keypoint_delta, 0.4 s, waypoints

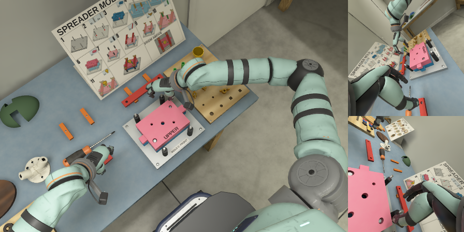R -46 858 382, -4 100 1, -97 -5 22, 45, tips 13 11 105, 17 67 105, 3 69 105. L -197 812 155, -1 100 0, -33 0 -95, 27, tips 13 -12 105, 13 -67 105, 6 -37 62. Base. Camera 959, 0 94 34, 100 0 0

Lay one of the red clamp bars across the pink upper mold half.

R435514559488499477528502529t500503500i500499500m500497500 L500500499500499497503499505t500500500i500500500m500500500 B500500500
